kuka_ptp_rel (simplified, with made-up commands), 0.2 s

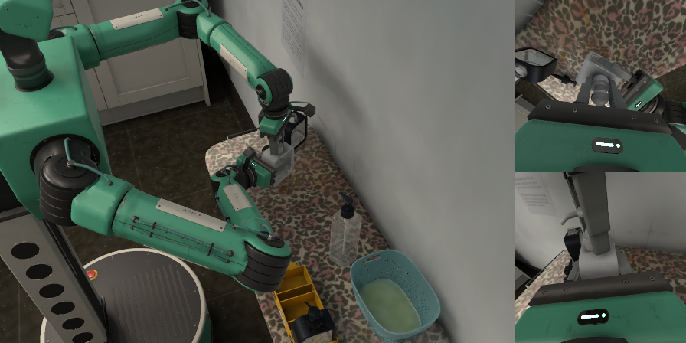R joints 70 35 -112 116 -29 -62 -73, 589 -36 850, 88 42 -20, 43 -90 0, 50. L joints 88 12 -95 87 -92 85 -149, 583 -40 897, 0 0 -100, -70 -71 0, 31. Torso joints 597. Base. Camera 235 -1018 1882, 19 67 -72, 94 -34 -6

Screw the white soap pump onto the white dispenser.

R: GRIP(39.6)
L: GRIP(0.0)
